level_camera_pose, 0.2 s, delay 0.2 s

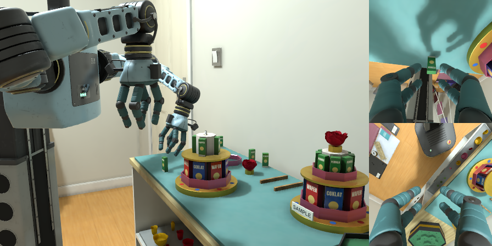R -99 120 712, 0 100 0, 46 0 89, 35, tips 19 -26 131, 19 25 131, -19 26 131, -19 -26 131. L -63 306 1145, -34 91 -22, 55 0 -84, 34, tips 18 25 131, 19 -25 131, -19 -25 131, -19 25 131. Base. Camera 398, 0 18 98, 100 2 0
R475530428500600500546500589035t500500500i500500500m500500500r500500500 L484576536466591478555500416034t500500500i500500500m500500500r500500500 B500500500

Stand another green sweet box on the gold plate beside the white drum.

Rt500501500r500501500 L485581535464591481547500412034t500501500
